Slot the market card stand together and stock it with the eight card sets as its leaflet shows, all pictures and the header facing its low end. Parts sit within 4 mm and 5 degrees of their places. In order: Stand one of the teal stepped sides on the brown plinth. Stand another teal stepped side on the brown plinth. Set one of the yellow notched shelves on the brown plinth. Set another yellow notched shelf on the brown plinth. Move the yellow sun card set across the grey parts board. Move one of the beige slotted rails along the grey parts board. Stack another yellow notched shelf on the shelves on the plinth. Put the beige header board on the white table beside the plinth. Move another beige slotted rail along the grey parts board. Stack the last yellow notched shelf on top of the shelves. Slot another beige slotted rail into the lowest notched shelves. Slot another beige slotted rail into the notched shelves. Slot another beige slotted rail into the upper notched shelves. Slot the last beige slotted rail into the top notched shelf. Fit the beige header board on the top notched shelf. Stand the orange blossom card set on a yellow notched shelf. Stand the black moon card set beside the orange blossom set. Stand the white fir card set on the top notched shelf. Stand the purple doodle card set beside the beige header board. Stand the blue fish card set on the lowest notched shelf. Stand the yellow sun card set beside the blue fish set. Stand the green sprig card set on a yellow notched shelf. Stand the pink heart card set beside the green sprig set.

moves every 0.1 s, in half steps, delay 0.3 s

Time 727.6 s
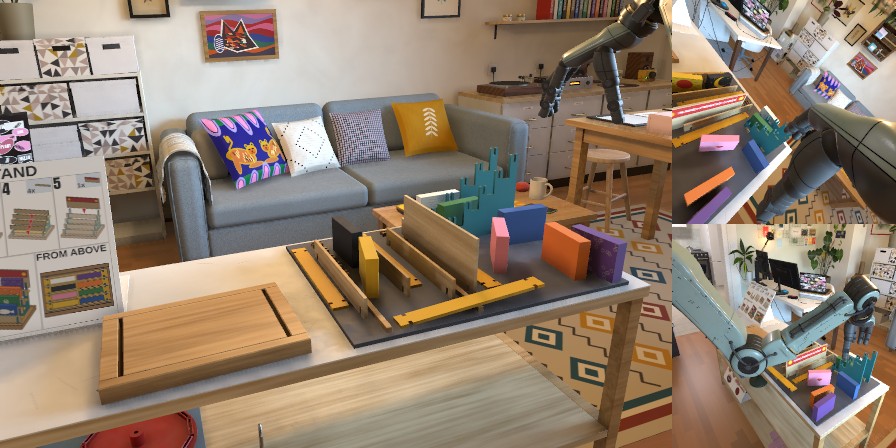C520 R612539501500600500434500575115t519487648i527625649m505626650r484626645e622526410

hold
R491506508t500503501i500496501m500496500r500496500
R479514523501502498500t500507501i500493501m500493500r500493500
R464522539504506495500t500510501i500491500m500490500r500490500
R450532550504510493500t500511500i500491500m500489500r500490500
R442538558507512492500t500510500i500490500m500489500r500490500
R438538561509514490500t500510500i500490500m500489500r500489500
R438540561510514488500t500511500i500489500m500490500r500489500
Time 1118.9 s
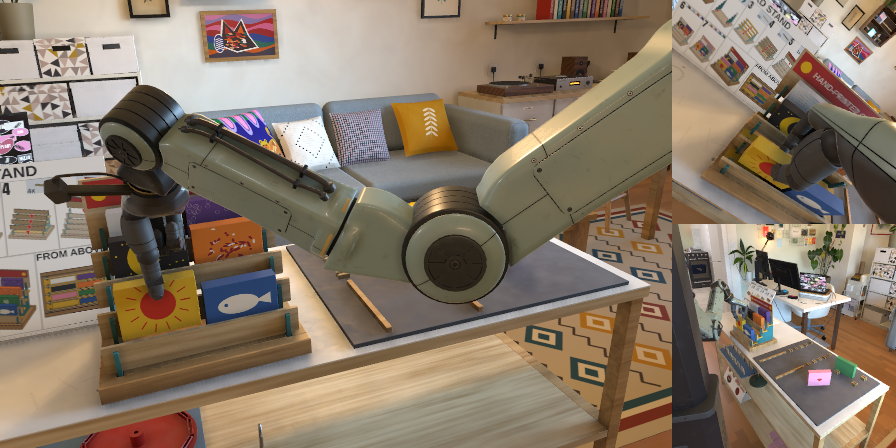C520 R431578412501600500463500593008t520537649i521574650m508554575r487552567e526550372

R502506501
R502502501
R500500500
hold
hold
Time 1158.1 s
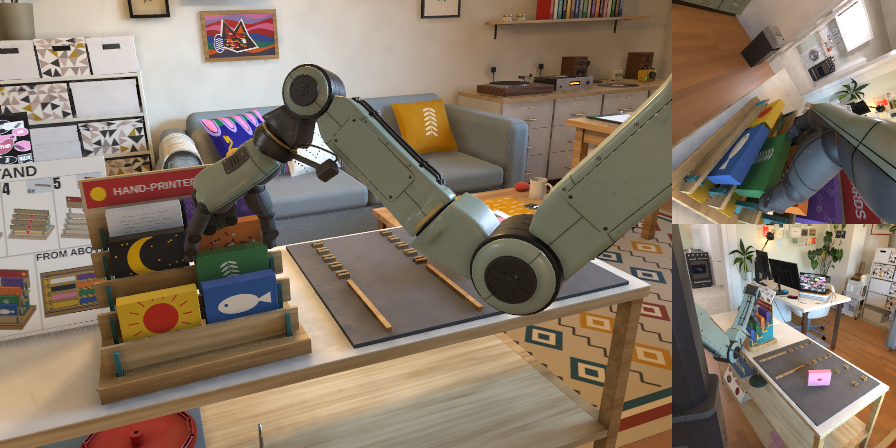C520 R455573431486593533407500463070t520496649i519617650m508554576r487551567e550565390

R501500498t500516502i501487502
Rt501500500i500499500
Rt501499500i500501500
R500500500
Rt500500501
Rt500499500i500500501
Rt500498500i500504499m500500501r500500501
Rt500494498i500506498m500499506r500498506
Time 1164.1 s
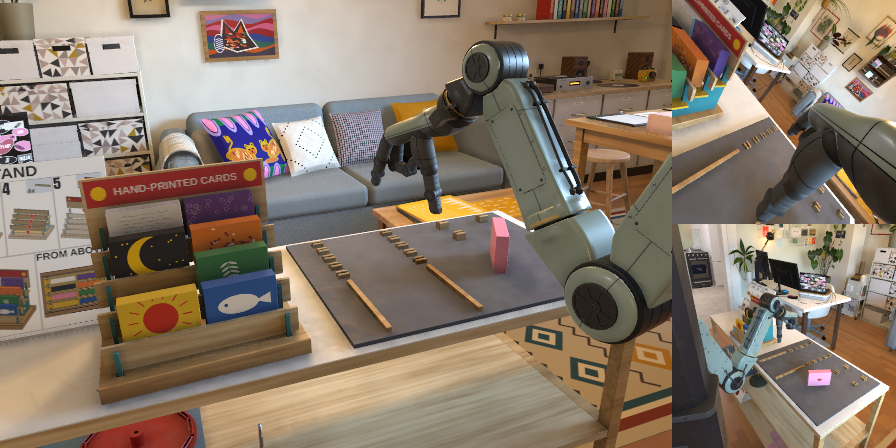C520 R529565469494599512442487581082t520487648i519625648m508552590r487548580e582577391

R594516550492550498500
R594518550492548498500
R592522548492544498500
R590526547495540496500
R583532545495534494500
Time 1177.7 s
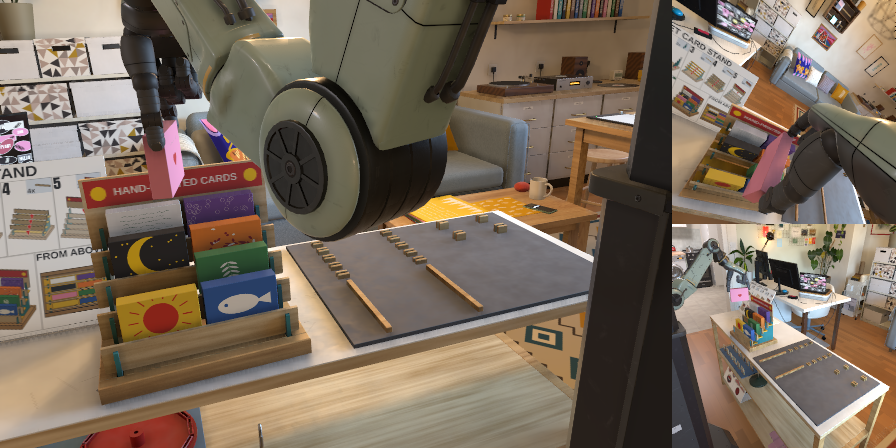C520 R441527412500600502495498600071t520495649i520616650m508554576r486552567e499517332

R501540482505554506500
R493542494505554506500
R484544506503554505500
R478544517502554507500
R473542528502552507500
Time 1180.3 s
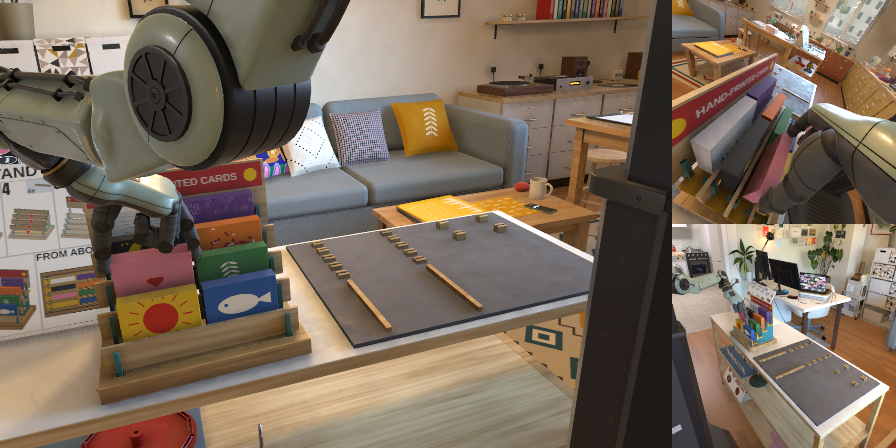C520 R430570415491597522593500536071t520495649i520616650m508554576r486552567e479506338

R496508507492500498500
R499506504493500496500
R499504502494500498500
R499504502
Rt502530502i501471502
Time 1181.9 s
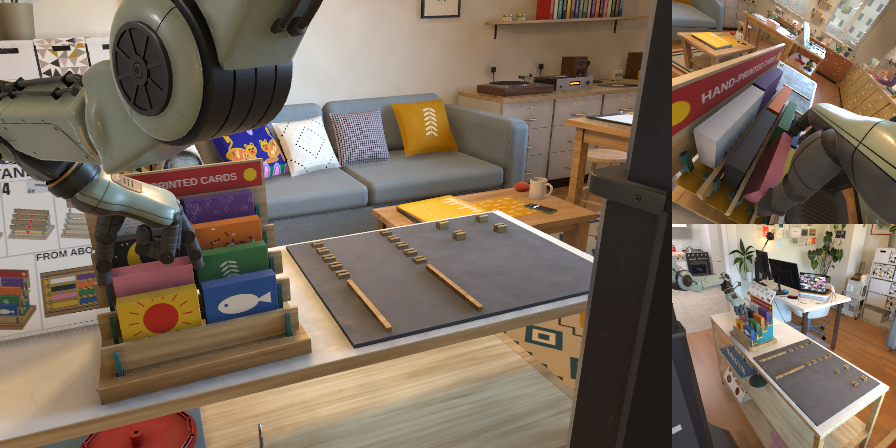C520 R430574417493599515593501536075t520492648i519619650m508554576r486552567e475502343

Rt500494499i500507498m500498509r500499506
Rt500496499m500498509r500499506
R501494498t500499500i501500500m500500507r500499506
R502478494m500501505r500498505
R505464491i500499500r500498504
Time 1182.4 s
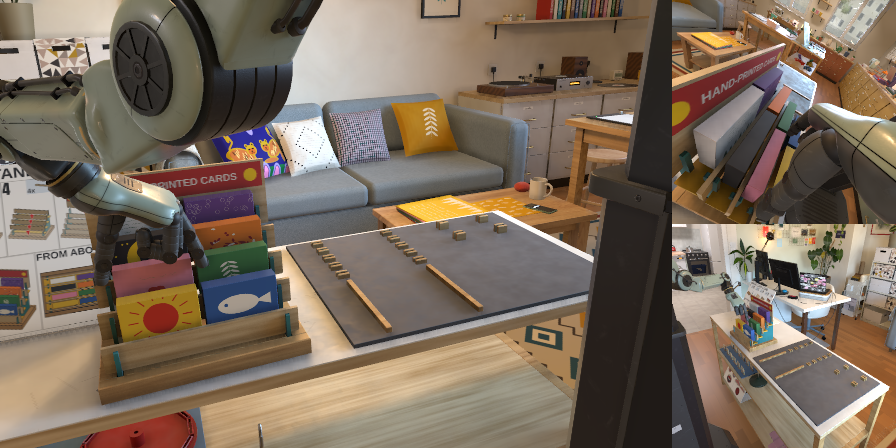C520 R430574417493599515593501536084t520486647i519626648m508552584r487551573e475502343

R505458489
R503462490
R502478494r500500501
hold
hold
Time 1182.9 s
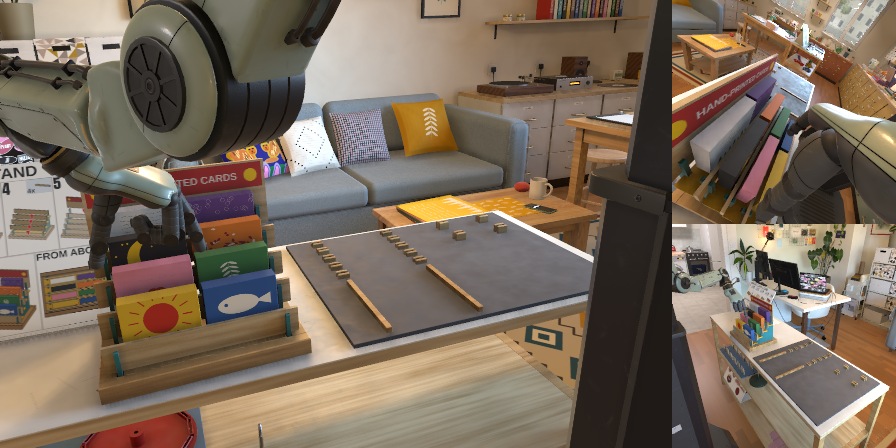C520 R431565414493599515593501536083t520487647i519625648m508553589r487548579e477505340

hold
hold
hold
R500500500
hold
hold
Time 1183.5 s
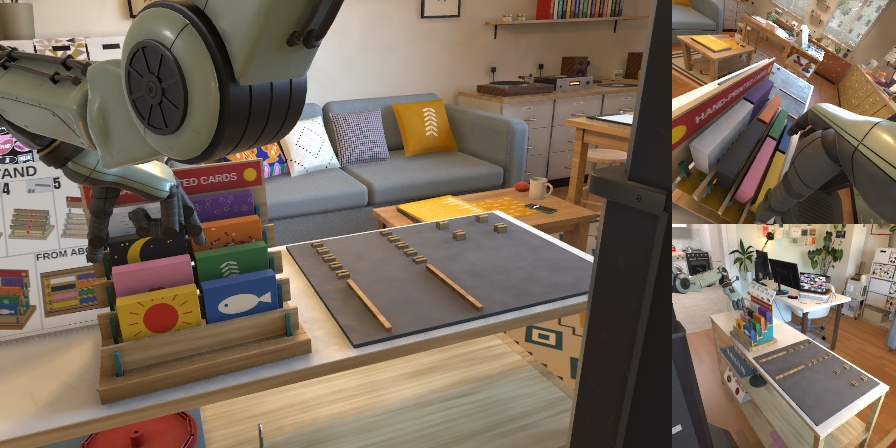C520 R431564414493599515593501536083t520487647i519625648m508553589r487548580e477505340

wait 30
R507488483503500503500
R514476467508500507500
R520470454514500510500
R521468448515500513500
R524466447517500513500
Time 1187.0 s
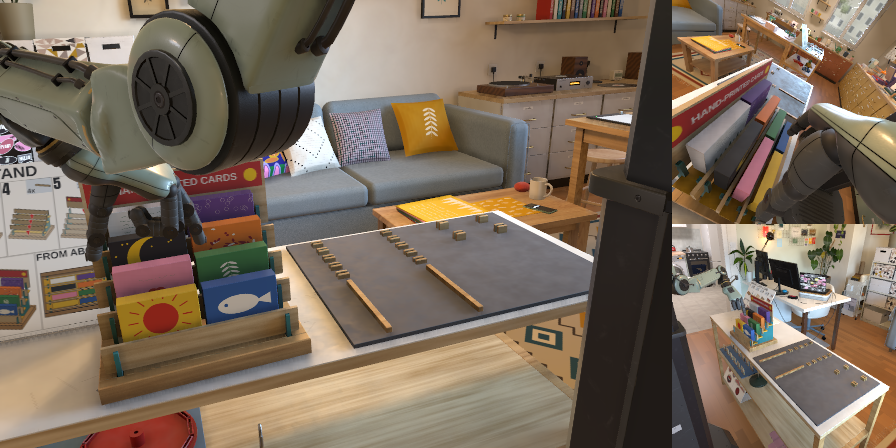C520 R432562411491598518593502536083t520487647i519625648m508553589r487548580e481508337

R522464446517500513500
R521466448513500512500
R516474459508500507500
R510482472503500503500
R504492487
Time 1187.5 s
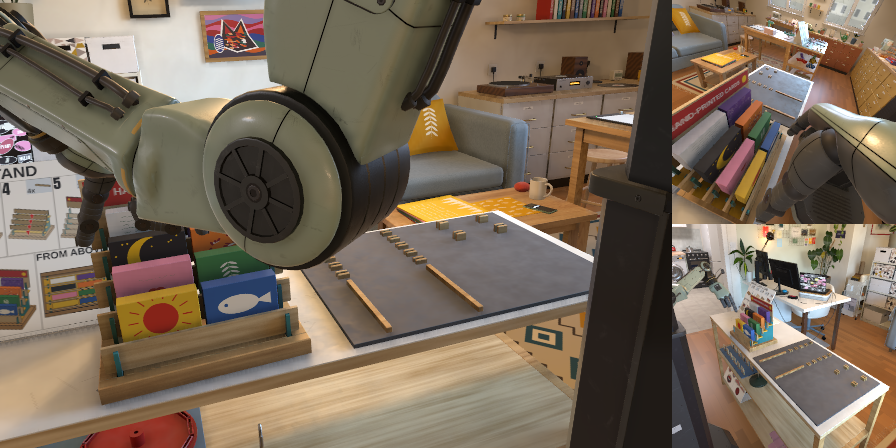C520 R438552397478592532592509537083t520487647i519625648m508553589r487548580e496518322

R501498496
hold
R500500500
hold
hold
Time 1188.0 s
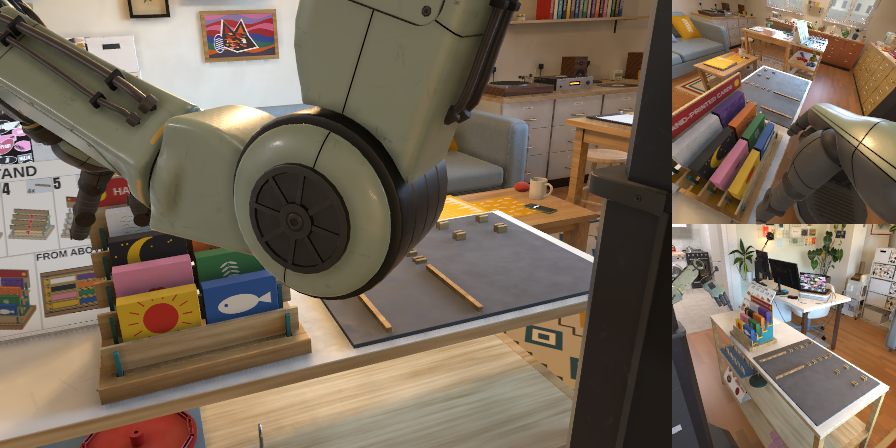C520 R439549393477591533592509538083t520487647i519625648m508553589r487548580e498519320

hold
hold
hold
hold
hold
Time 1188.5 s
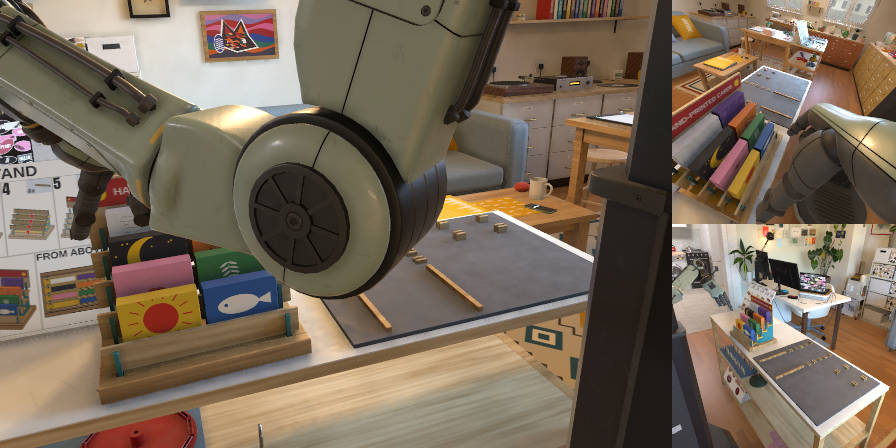C520 R439549393477592533592509537083t520487647i519625648m508553589r487548580e498519320

hold
hold
hold
hold
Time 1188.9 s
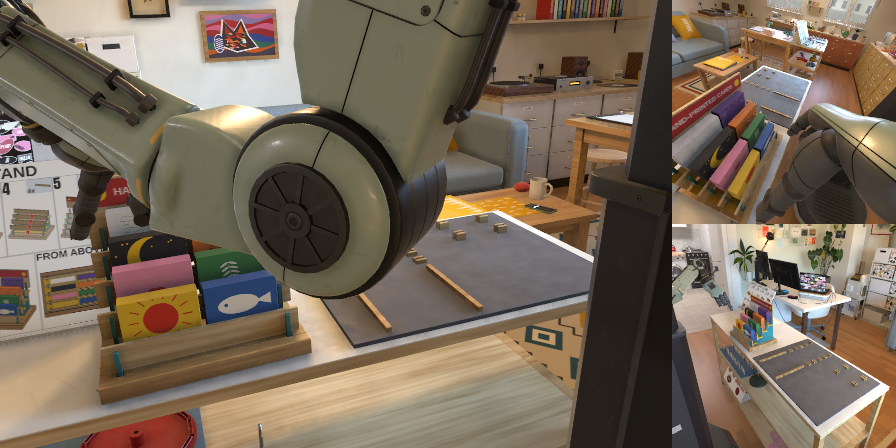C520 R439549393477592533592509537083t520487647i519625648m508553589r487548580e498519320

hold
hold
hold
hold
hold
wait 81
done
